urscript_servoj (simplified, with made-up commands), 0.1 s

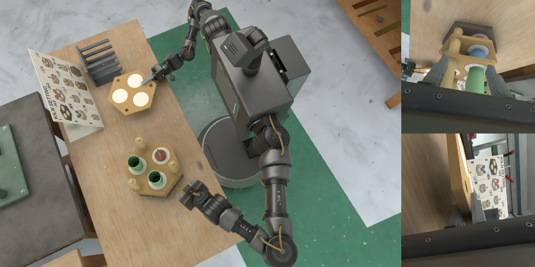R joints -17 58 -42 113 41 6 130, 436 -359 65, 95 30 -3, 3 1 100, 12. L joints 102 71 -101 135 -53 2 93, 429 271 216, 26 -50 -83, 89 46 0, 69. Torso joints 751. Base. Camera 420 487 1495, -11 -31 -94, -93 37 -2
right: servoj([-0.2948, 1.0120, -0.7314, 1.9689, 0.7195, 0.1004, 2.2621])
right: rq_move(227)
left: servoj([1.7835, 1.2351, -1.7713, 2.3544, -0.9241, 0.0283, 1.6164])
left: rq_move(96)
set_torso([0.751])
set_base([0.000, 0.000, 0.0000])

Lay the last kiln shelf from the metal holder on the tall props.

right: servoj([-0.2667, 1.0551, -0.7646, 2.0582, 0.6282, 0.1611, 2.2282])
right: rq_move(255)
left: servoj([1.7535, 1.2955, -1.7785, 2.3474, -0.9086, 0.0133, 1.5789])
left: rq_move(3)
set_base([0.000, 0.000, -0.0004])
